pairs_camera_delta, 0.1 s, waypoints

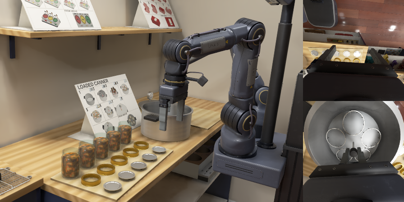R 82 40 1759, -7 97 25, 16 26 -95, 23. L 64 65 1077, -6 96 25, -49 19 -85, 110. Base. Camera 613, 7 -97 -25

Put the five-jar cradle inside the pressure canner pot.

R: position x=-1 y=+20 z=+4 rotation rx=-0.1 ry=+1.4 rz=+0.3 grip=-11 | L: position x=+0 y=+0 z=+0 rotation rx=+0.0 ry=+0.0 rz=+0.1 | base forward=+0 left=+0 turn_left=+0.0
